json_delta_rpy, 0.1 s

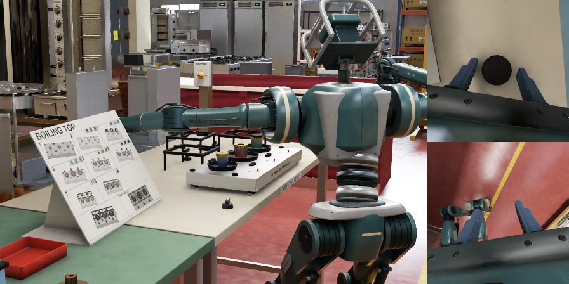R 385 -362 1010, 0 -1 -100, 0 -100 1, 58. L 280 831 845, -30 43 -85, 82 57 0, 69. Base. Camera -1756 911 1362, 95 -26 -18, -26 -97 0

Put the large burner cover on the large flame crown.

{"left": {"rotation": {"roll": -0.1, "pitch": -0.2, "yaw": 0.0}, "grip": 0.26}}
